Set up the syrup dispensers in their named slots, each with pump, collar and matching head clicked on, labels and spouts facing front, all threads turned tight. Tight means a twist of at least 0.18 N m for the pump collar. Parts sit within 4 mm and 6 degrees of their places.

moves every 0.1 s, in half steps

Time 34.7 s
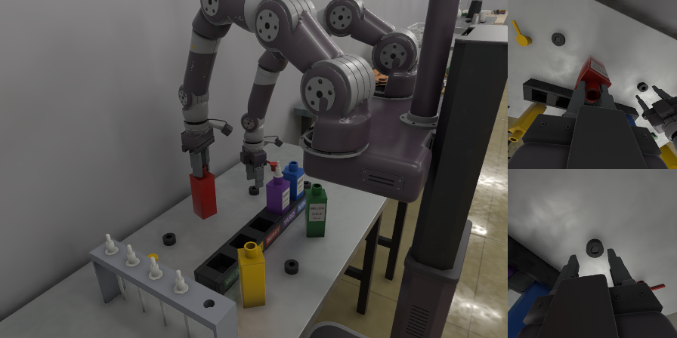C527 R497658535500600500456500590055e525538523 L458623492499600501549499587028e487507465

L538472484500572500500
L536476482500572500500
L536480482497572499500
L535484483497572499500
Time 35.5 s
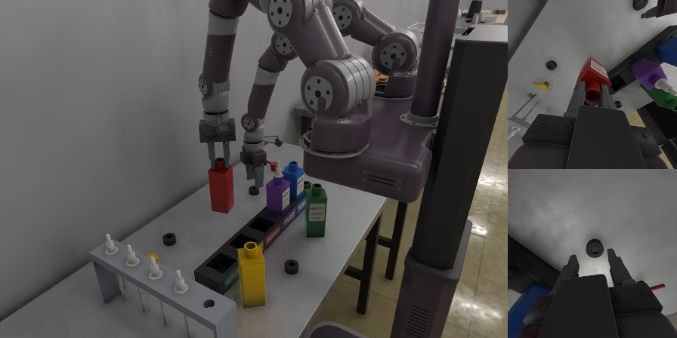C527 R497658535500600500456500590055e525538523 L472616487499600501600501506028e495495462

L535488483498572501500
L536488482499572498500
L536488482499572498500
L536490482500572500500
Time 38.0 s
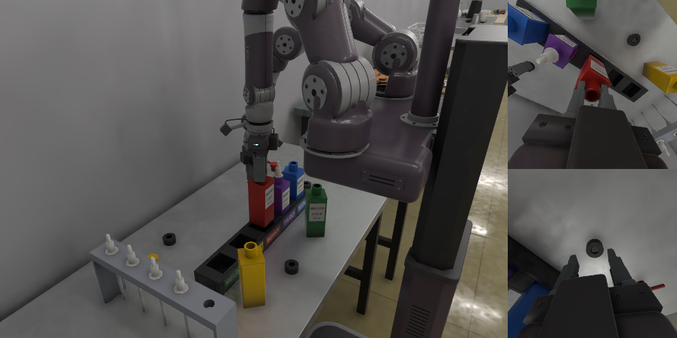C527 R497658535500600500456500590055e525538523 L500619473499600501481501402028e507492463

L502516499
L502514499
L503512498
L502510499
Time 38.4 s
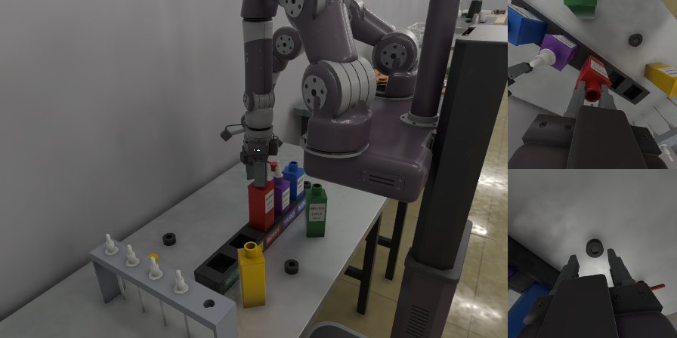C527 R497658535500600500456500590055e525538523 L501623473500600501481500402028e507496464

L502508499
L502508499
hold
L501500497
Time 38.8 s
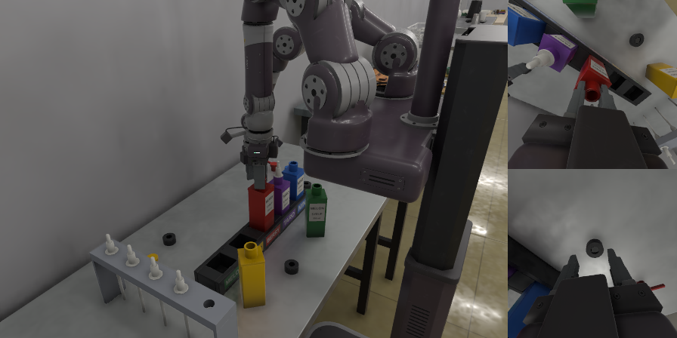C527 R497658535500600500456500590055e525538523 L501625473499600501481500402028e507498464

hold
hold
L502512499
L502524499
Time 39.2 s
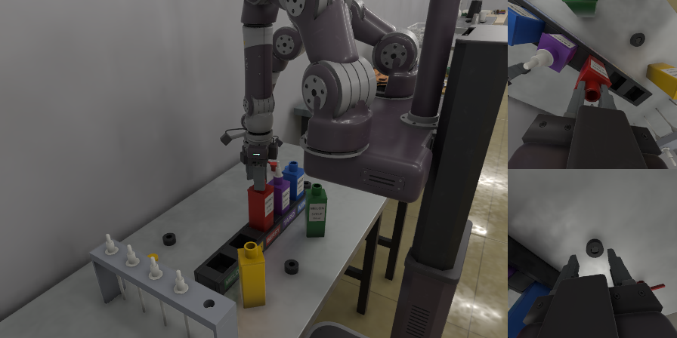C527 R497658535500600500456500590055e525538523 L500627473500600500481500402028e506499464

L503532498
L502532499
L502524499
L502514499
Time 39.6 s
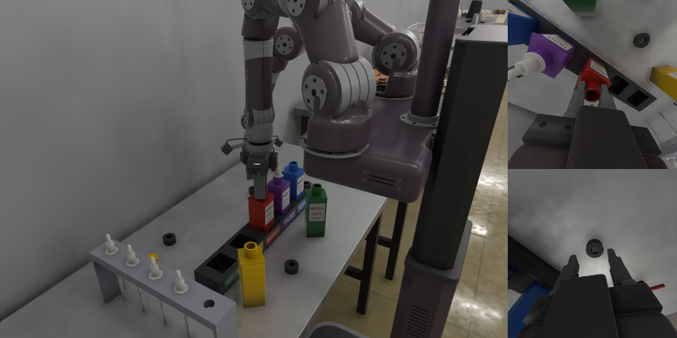C527 R497658535500600500456500590055e525538523 L500633473499600500481500402028e506505464

L502508499
L502504499500500500528
hold
hold
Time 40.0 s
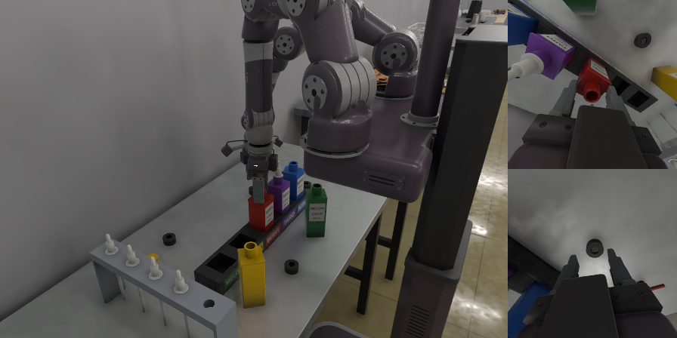C527 R497658535500600500456500590055e525538523 L500634474500600500481500402056e506507464

hold
R503498501 L502496499
R515496511500498500500 L502478496
R530492523500496500500 L501460494
R550488538500490500500 L492450491501494502500
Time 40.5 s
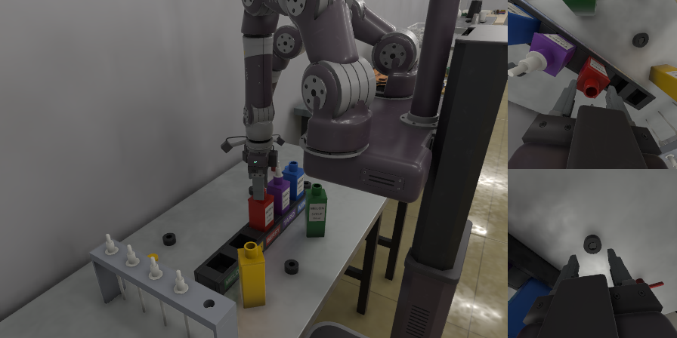C527 R499657538500600500455500589055e527537525 L500630473499600501481501402056e507503464

R567484548500486500500 L479452483500486500500
R573482547500484500500 L456458467500474500500
R575482536502482499500 L434464450500464500500
R577484520502482499500 L415468440499452498500
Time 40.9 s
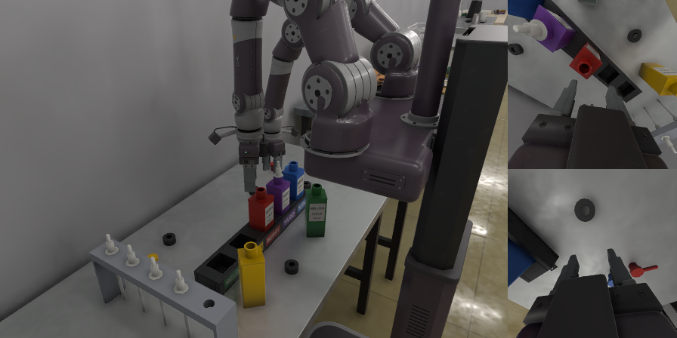C527 R514654547499600500445500583055e534532533 L491621467499600501498501400056e500494457

R581484508502480499500 L405474432499444498500
R583486494502480499500 L401478430500436500500
R584490481500482500500 L403480429500432500500
R581498473500484500500e542492501 L403482429498430501500
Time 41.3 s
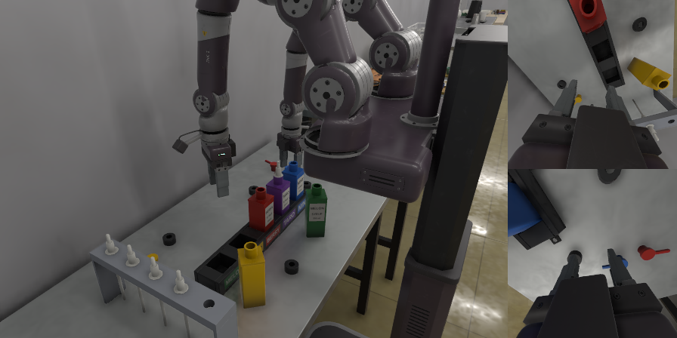C527 R531652547499600500434499575055e542526537 L471616453500600502541502409056e489491442

R573508469500486500500 L401482430498428501500
R552520477500490500500 L402482431498426501500
R528526488e501524512 L402482431498426501500
R511526495499498498500 L399482431498430501500
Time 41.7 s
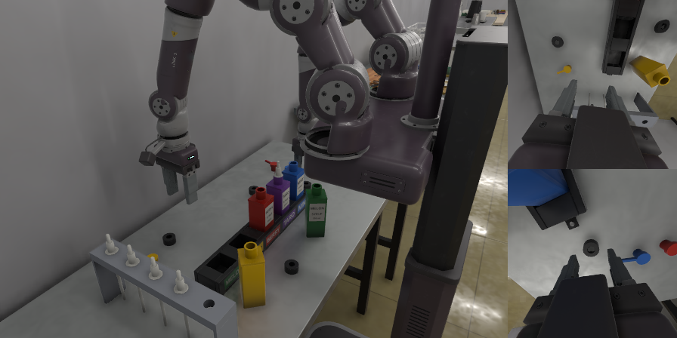C527 R542655543499600501428499570055e547529538 L453612440499600502578502437056e482492430

R503518498 L399482431497432499500
R502508499 L401484430498434501500
L403488429498438501500
L408494432498448501500
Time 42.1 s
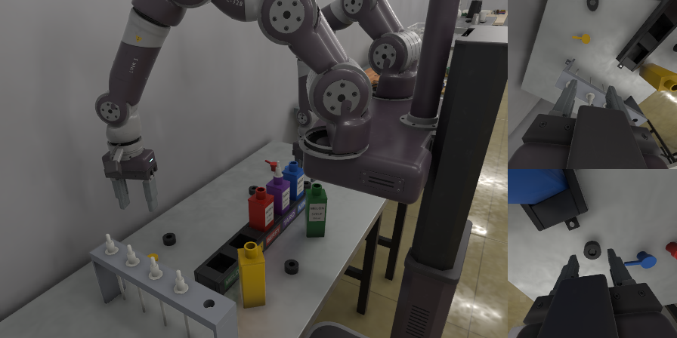C527 R543658542500600500428500570055e547532539 L429609424500600501599501486056e474497420

L419504442498458501500
L441520460498472501500
L467530477498482501500
L488528489
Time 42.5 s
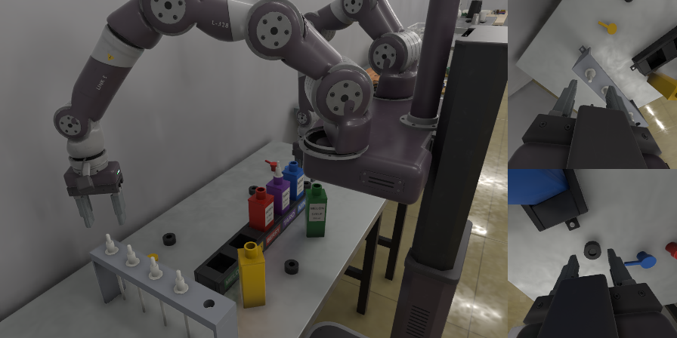C527 R543658542500600500428500570055e547532539 L416613415500600501600500509056e467507415

L498518497
L503508501
L503502501
hold
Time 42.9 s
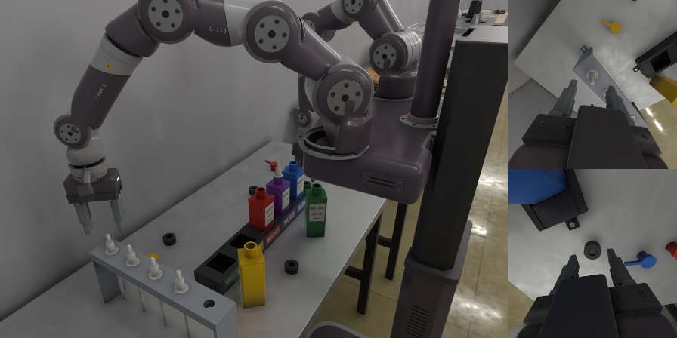C527 R543658542500600500428500570055e547532539 L416615415499600501600500510056e466509415

hold
R502512499
R503526501
R503534501
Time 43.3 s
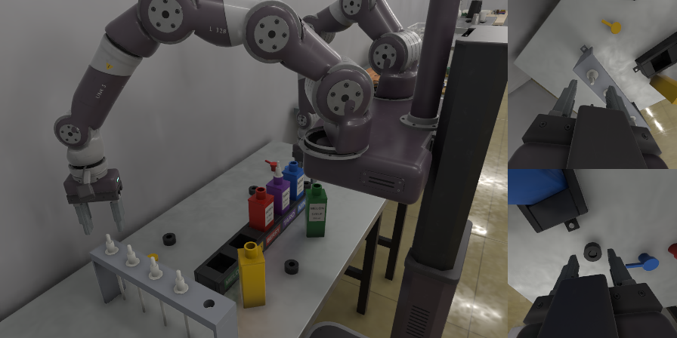C527 R543661542500600500428500570055e546534539 L416616415499600501600501510056e466509415

R501534502
R503528501
R503518501
R502508499
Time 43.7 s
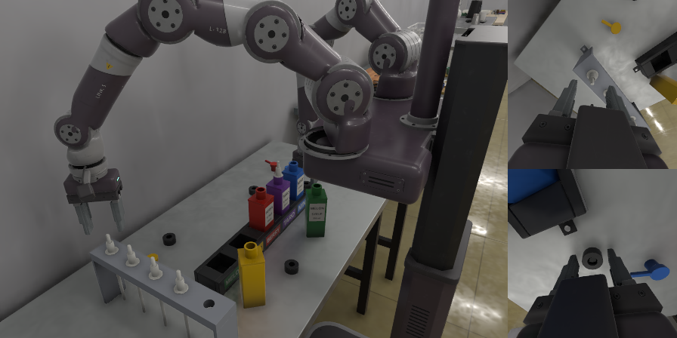C527 R543667543500600500428500570055e546540540 L415616415499600501600501510056e466509415

R502504499
hold
hold
R503498501501500502460
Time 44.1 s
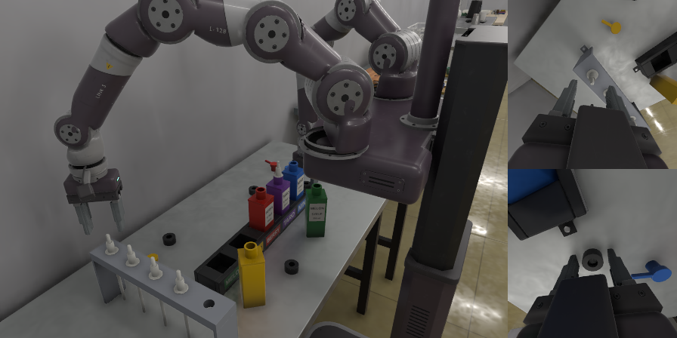C527 R543668542500600500428500570055e546541540 L416615415499600501600501510056e466509415

R503498501501500502460
R502498499500500500460
R502498499500500500490
R500500500500500500490
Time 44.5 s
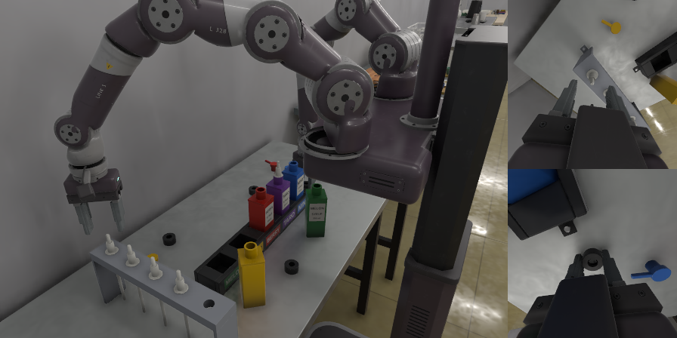C527 R543668542499600501428499570036e546541540 L416615415499600501600501510056e466509415

R503500501500500500490
hold
hold
hold
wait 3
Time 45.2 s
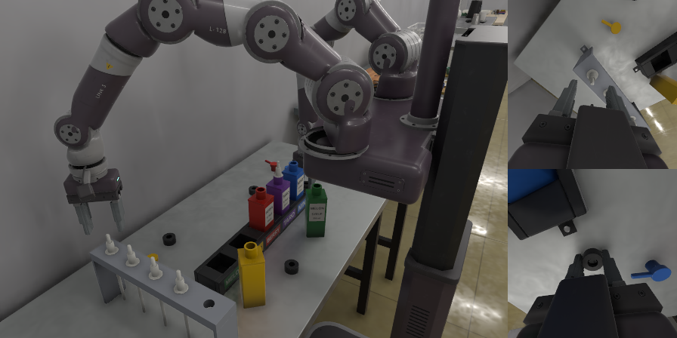C527 R543668542499600501428499570036e546541540 L416616415499600501600501510056e466509415

Re506502491
Re513502484 Le500502500
R502486499500498500500
R502466499500494500500e515470483
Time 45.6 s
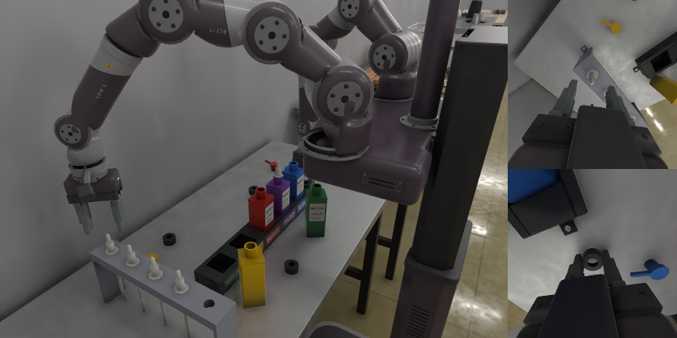C527 R543666542500600501427499569036e548540538 L416615415499600501600501510056e466509415

R501438497500484500500e524446471 Le498502501
R499412496500470500500e525420469 Le500504500
R497394488500456500500
R490384478497442499500
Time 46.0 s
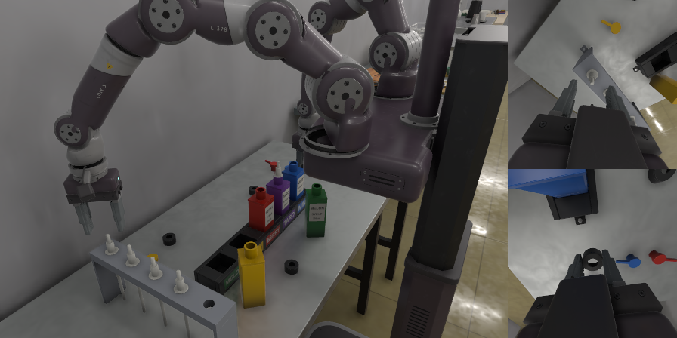C527 R542650541499600502415498553036e552524531 L416615415499600501600501510056e466509415

R481388462497434499500e516400445 Le498504501
R472394449499430498500
R467404438499428498500
R462416431497426499500
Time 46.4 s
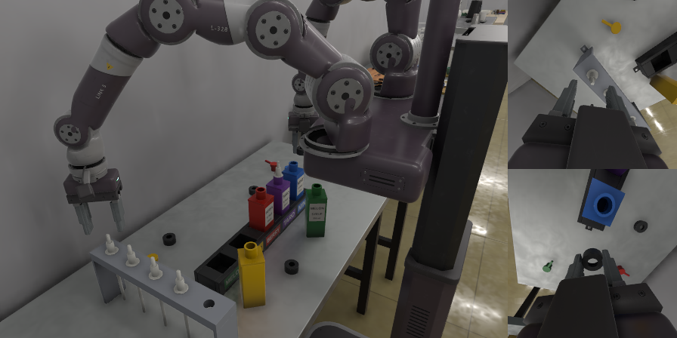C527 R536625529499600501400499499036e555504518 L415615415499600501600501510056e466509415

R457426423497426499500
R452432416498426501500
R451434410498426501500
R449436404497428499500
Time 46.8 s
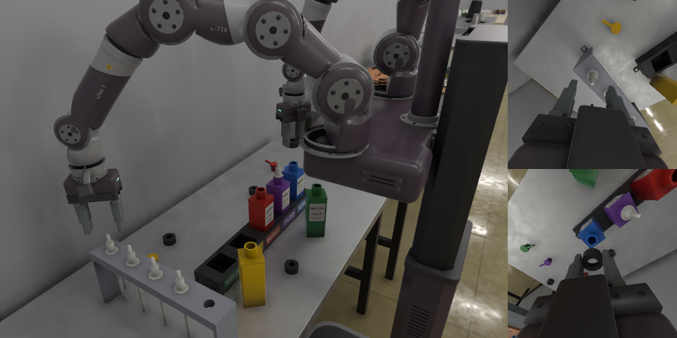C527 R525611512499600502414500449036e557493504 L415616415499600501600501510056e466509415

R450446406497434499500
R452460409496444501500
R458482425496458501500
R471510447498470501500
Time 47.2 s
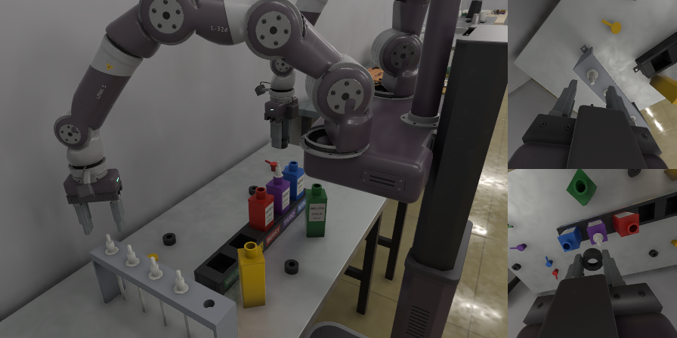C527 R516605494499600500438500421036e556490495 L415616415499600501600501510056e466509415

R484526470498480501500
R495528486498490501500
R501520497498496501500
R503512501
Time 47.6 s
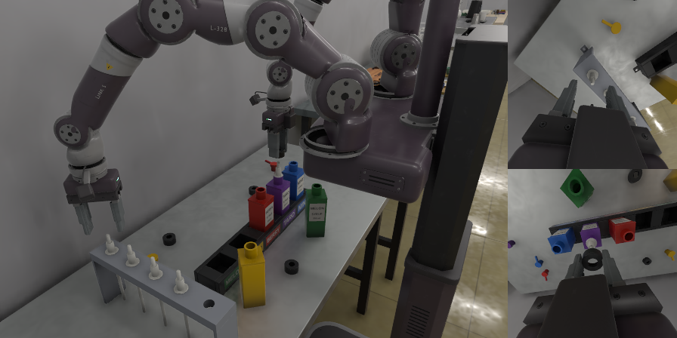C527 R514610492499600499444499417036e551493493 L415616415499600501600501510056e466509415

R503506501
hold
R503502501
hold
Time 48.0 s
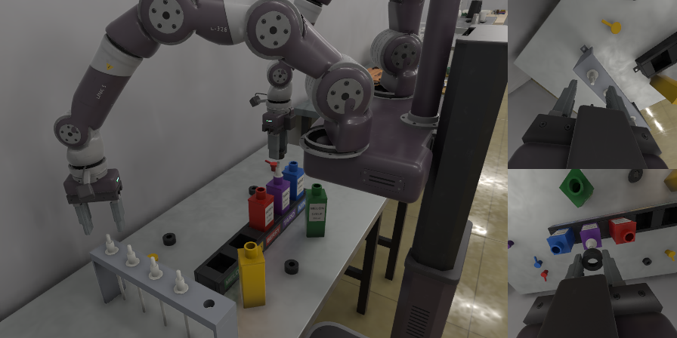C527 R514611492499600499444499417036e550494493 L416616415499600501600501510056e466509415

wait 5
R504498502
hold
hold
hold
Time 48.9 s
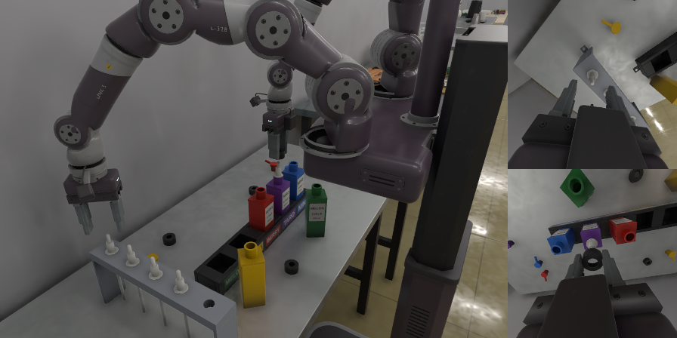C527 R514611492499600499444499417036e550494493 L415616415499600501600501510056e466509415

R503506501
R503514501
R503522501
R503528501
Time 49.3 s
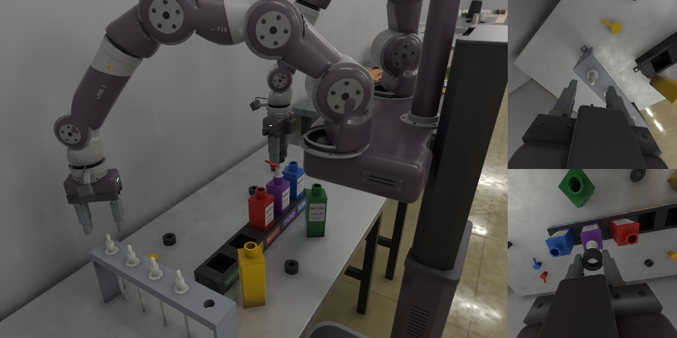C527 R514615492499600499444499417036e549496493 L415616415499600501600501510056e466509415

R503532501
R503532501
R503528501
R503520501
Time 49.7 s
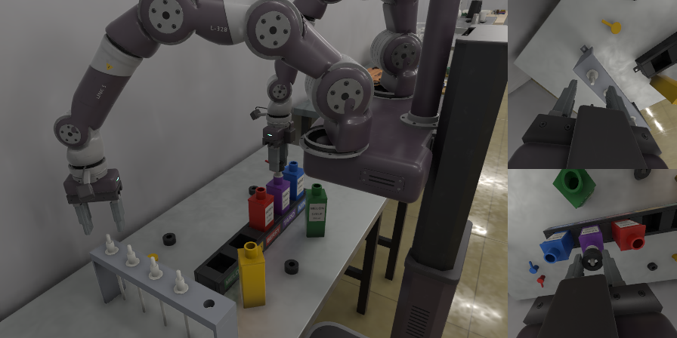C527 R514622492499600499444499417036e545501493 L415616415499600501600501510056e466509415

R503514501
R503510501
R503508501
R503508501
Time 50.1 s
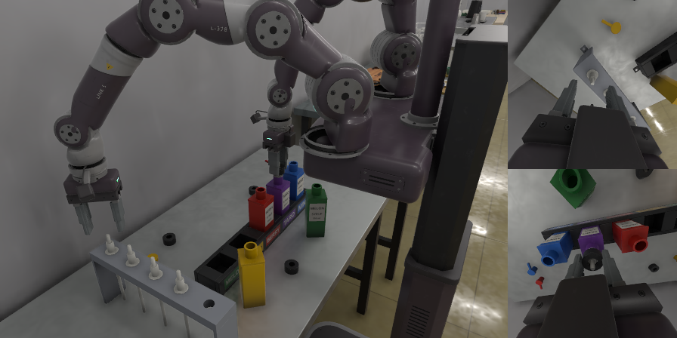C527 R514624492499600499444499417036e543503493 L415616415499600501600501510056e466509415

R503510501
R503510501
R503508501
R503504501
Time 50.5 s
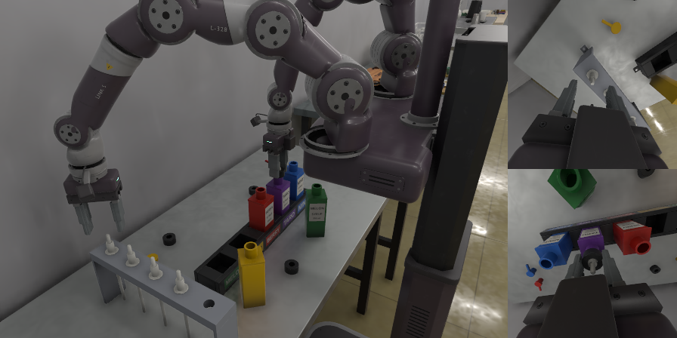C527 R514626492499600499444499417036e542505493 L415616415499600501600501510056e466509415

hold
hold
hold
R503506501
R503512501
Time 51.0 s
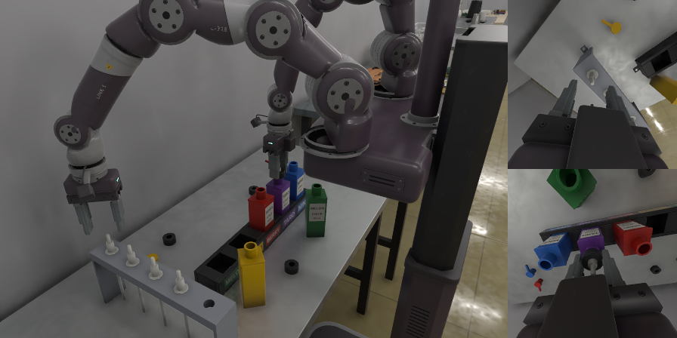C527 R514627492499600499444499417036e542505493 L416616415499600501600501510056e466509415

R503512501
R503506501500506500500
R503504501500544500500
R503504501498584501500
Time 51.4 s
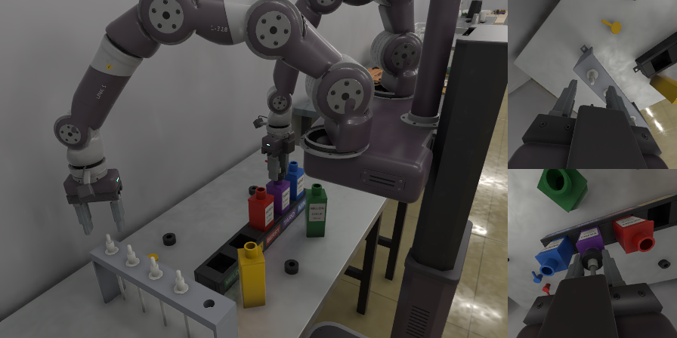C527 R514628492499600500428499431036e541507493 L416616415499600501600501510056e466509415

R503504501498606501500
R503504501498610501500
R503504501498610501500
R504504499498610501500e500506500
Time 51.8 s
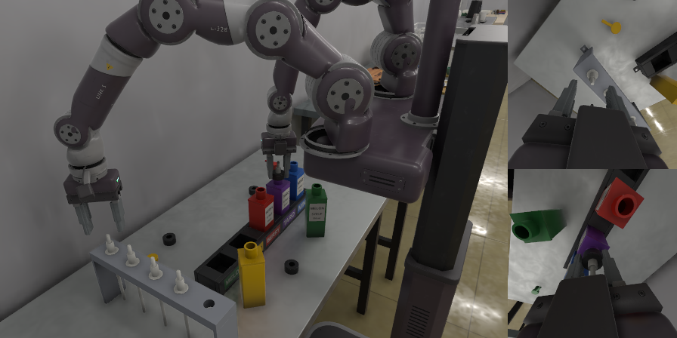C527 R514628492499600500400499502036e540506493 L415616415499600501600501510056e466509415

R504504499498610501500
R504504499498610501500
R503504501497610499500
R503504501497610499500
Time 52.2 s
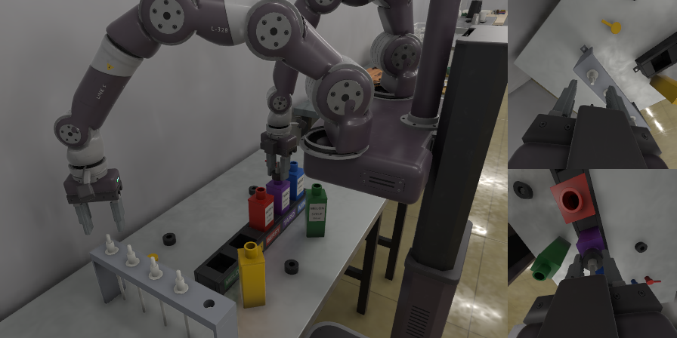C527 R514628492499600500432499573036e540507493 L416616415499600501600501510056e466509415

R504504499498612501500
R504504499498610501500
R504504499498610501500
R504504499498610501500
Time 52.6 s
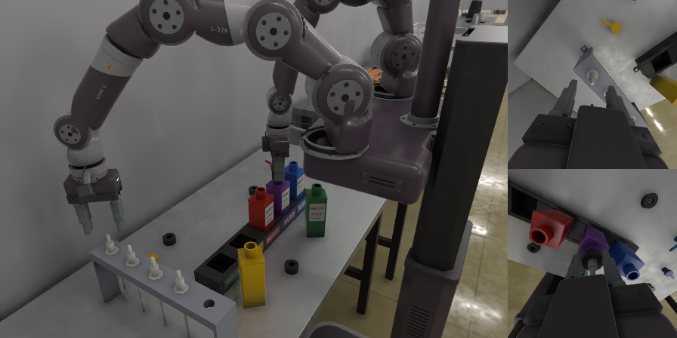C527 R514628492499600501505499600036e540506493 L415616415499600501600501510056e466509415

R504504499497610502500
R504504499497610502500e504506502 Le500500500
R503504501496610501500
R502504499497610502500
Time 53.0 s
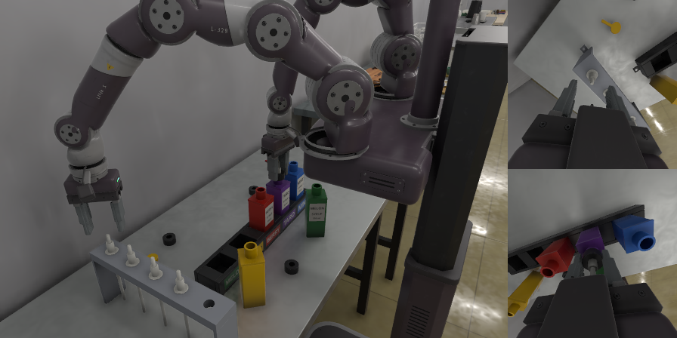C527 R514629492499600500575501566036e540507493 L416616415499600501600501510056e466509415

R503504498498610501500
R503504498498610501500
R503504501497610502500
R503504501497610502500
